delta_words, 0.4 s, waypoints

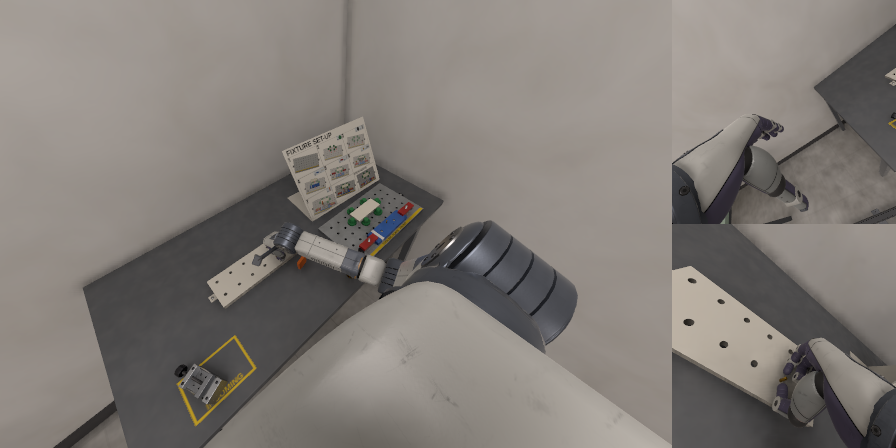R -215 707 437, 0 100 -1, -70 1 71, 6, tips 17 32 107, 18 62 108, 7 43 74, -10 40 66, -21 39 60. L -561 236 -238, 0 100 0, 71 0 -71, 96, tips 15 12 123, 21 -106 124, 4 -106 125, -13 -107 122, -28 -104 102. Base. Head -45 50. Camera 720, 0 77 64, 100 0 0

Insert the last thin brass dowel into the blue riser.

R right 0 tipaway 1 tipright 1 close 5t500505500i500495500m500500498r500499499l500500500 L right 0 B500500500 E501500
